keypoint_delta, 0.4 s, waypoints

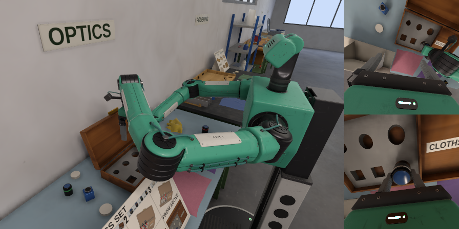R -81 752 900, -1 100 0, 46 0 89, 53. L -144 493 740, 0 100 0, 32 0 95, 110. Base. Camera 829, 3 48 88, 100 -6 0

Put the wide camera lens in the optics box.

R502505504504500508495500490 L500500500500500500500500500
